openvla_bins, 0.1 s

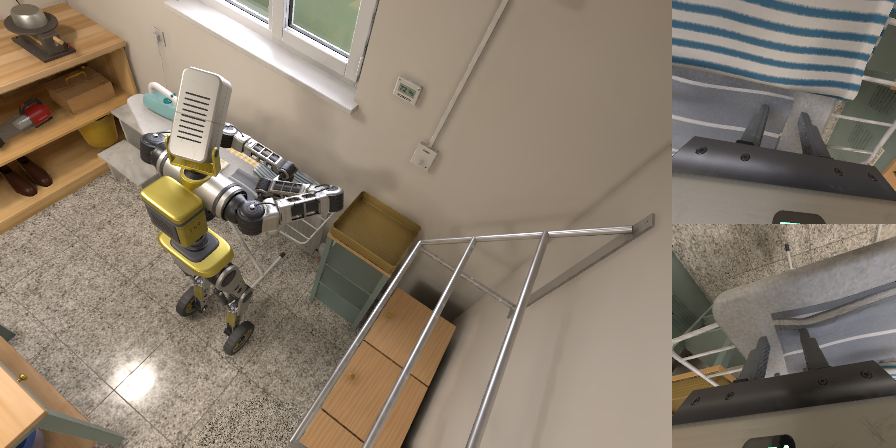R -293 -56 1588, -6 42 91, -79 -58 21, 42. L -237 -107 1636, -17 54 82, 79 57 -22, 42. Base. Camera 2195, 18 -57 -80

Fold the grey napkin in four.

128 129 130 128 128 128 98 128 129 130 128 128 128 97 128 128 128
